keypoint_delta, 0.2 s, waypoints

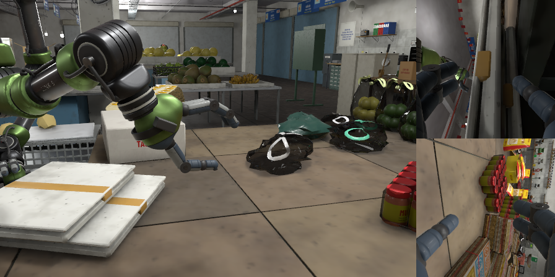R 18 153 561, 84 41 35, 38 -91 16, 65, tips 0 -41 145, 12 40 147, -12 40 147. L -495 329 789, 50 -14 -85, 20 98 -4, 65, tips 0 41 145, 12 -41 147, -12 -41 147. Camera 380, 0 25 97, 100 0 0

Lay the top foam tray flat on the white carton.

R560481509504500494506490492t500501500i500500500m500500500 L500500500501505500500496500t500500500i500500500m500500500
